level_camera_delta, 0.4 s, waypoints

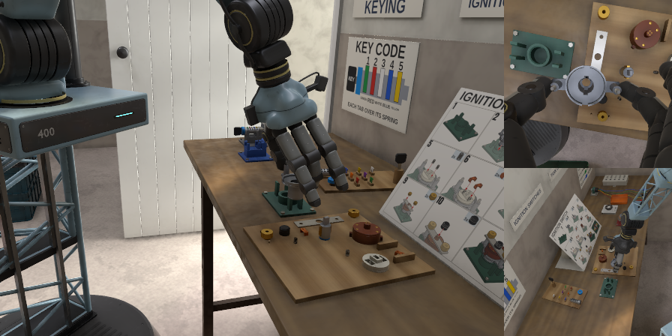R 92 258 735, 29 94 15, 43 1 -90, 83, tips 0 -57 176, 30 95 176, 0 49 178, -30 100 175. Camera 376, 1 33 94, 100 -3 0

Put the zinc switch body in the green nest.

R497504586500516500486t500513499i500500500m500480497r500499500
